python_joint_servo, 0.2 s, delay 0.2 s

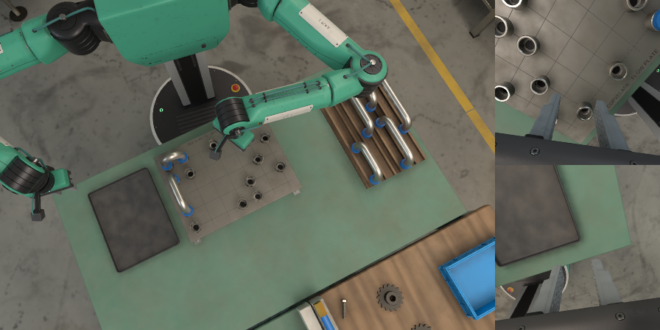R joints 81 85 -78 122 -89 93 -143, 432 -442 1038, -1 0 -100, 0 -100 0, 35. L joints 86 32 -81 121 91 -97 32, 448 73 1053, 0 -1 -100, -84 -54 1, 42. Torso joints 674. Base. Camera 771 20 2081, -23 6 -97, 30 95 -1
right.servo_j([1.409, 1.486, -1.359, 2.133, -1.552, 1.629, -2.491])
right.gripper.move(0.035)
left.servo_j([1.497, 0.554, -1.409, 2.115, 1.582, -1.694, 0.562])
left.gripper.move(0.042)
torso.move(0.674)
base.move(0.000, 0.000, 0.000)

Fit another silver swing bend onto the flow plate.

right.servo_j([1.449, 1.487, -1.408, 2.132, -1.553, 1.621, -2.493])
left.servo_j([1.473, 0.820, -1.407, 2.166, 1.574, -1.681, 0.585])
torso.move(0.675)
